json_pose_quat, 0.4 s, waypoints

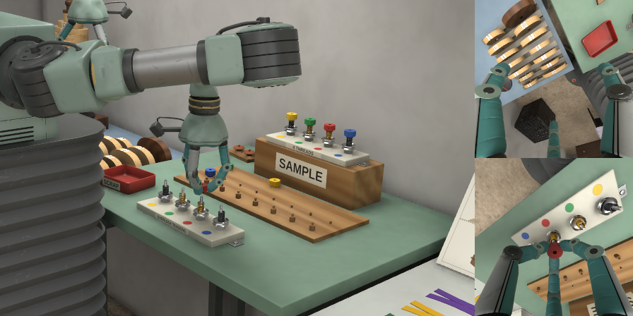R 347 -250 87, 0 0 -100, 89 46 0, 18, tips 0 -16 146, 17 9 146, -13 8 145. L 382 231 260, 0 0 -100, 0 -100 0, 142, tips 0 82 147, 71 -41 147, -71 -41 147. Base. Camera -494 -1268 559, 64 70 -30, 75 -66 4
{"right": {"position": [0.347, -0.250, 0.087], "rotation": [0.002, -0.520, -0.854, -0.001], "gripper": 0.018, "thumb": [0.000, -0.016, 0.146], "index": [0.017, 0.009, 0.146], "middle": [-0.013, 0.008, 0.145]}, "left": {"position": [0.382, 0.231, 0.260], "rotation": [0.000, -1.000, -0.001, 0.001], "gripper": 0.142, "thumb": [0.000, 0.082, 0.147], "index": [0.071, -0.041, 0.147], "middle": [-0.071, -0.041, 0.147]}, "base": [0.000, 0.000, 0.000]}

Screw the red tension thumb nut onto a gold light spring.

{"right": {"position": [0.346, -0.250, 0.083], "rotation": [0.003, -0.517, -0.856, -0.002], "gripper": 0.004, "thumb": [0.000, -0.003, 0.139], "index": [-0.002, -0.001, 0.135], "middle": [0.004, -0.001, 0.135]}}
